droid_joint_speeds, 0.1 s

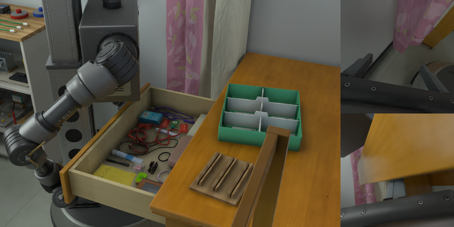R joints -57 13 -26 85 68 94 -126, 32 -237 601, 81 32 49, 36 -93 1, 0. L joints -58 30 -17 104 23 5 -158, 130 363 395, 77 -4 -64, -6 -100 -2, 110. Torso joints 493. Base. Camera 150 -1378 1526, 6 84 -54, 100 -7 0

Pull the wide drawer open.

[0.00, 0.00, 0.00, 0.00, 0.00, 0.00, 0.00, 1.00, 0.00, 0.00, 0.00, 0.00, 0.00, 0.00, 0.00, 0.00, 0.000, 0.000, 0.000, 0.00]
